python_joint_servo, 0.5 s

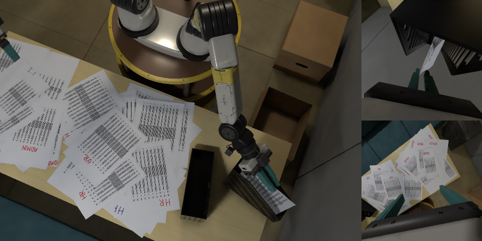R joints 9 11 -15 76 -5 89 -3, 510 -390 483, 0 0 -100, -36 -93 0, 110. L joints 2 24 -35 119 -125 29 -15, 549 595 291, 37 78 -50, -93 30 -20, 16. Camera 874 358 1604, -30 -10 -95, -39 92 2
right.servo_j([0.161, 0.194, -0.270, 1.335, -0.092, 1.548, -0.061])
right.gripper.move(0.110)
left.servo_j([0.029, 0.422, -0.615, 2.069, -2.178, 0.500, -0.267])
left.gripper.move(0.016)

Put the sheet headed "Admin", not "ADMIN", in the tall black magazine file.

left.servo_j([-0.008, 0.387, -0.635, 2.086, -2.125, 0.497, -0.327])
